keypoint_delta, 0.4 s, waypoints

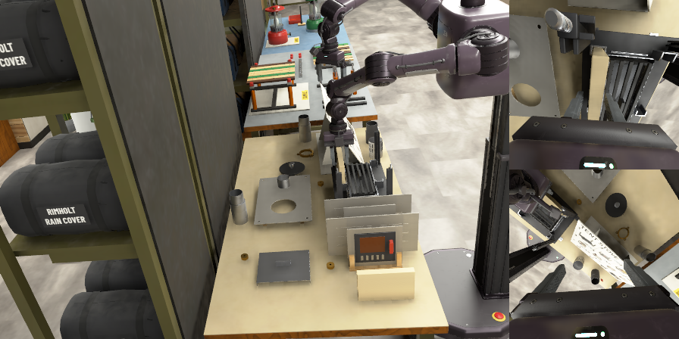R 226 671 1896, 0 100 0, -69 0 72, 110. L 209 915 1645, -1 99 -14, 100 0 -8, 40. Base. Camera 1061, -7 48 87, 99 14 0

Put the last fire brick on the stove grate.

R500500500500501501500500500 L502448490510500501490500503 B500500500
